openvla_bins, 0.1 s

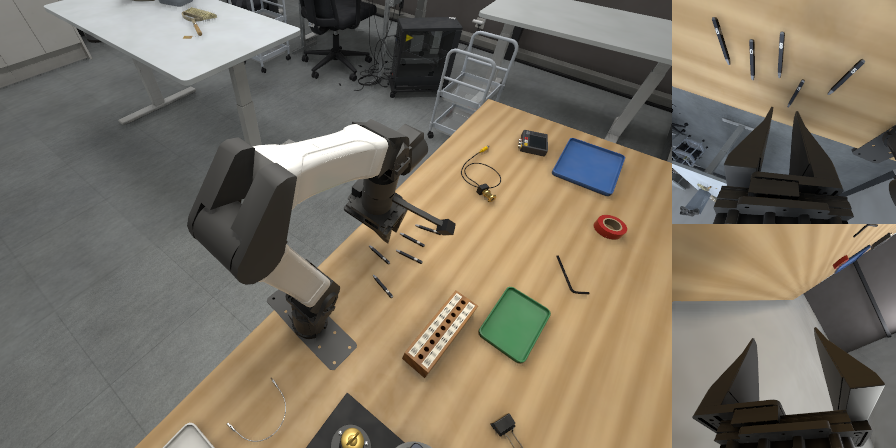R 515 334 413, 63 -29 72, -59 -78 20, 75. L 113 21 709, 2 43 90, -62 72 -33, 28. Camera 1441, 0 -65 -76

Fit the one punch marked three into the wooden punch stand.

128 128 128 128 128 128 255 130 131 128 134 123 140 95
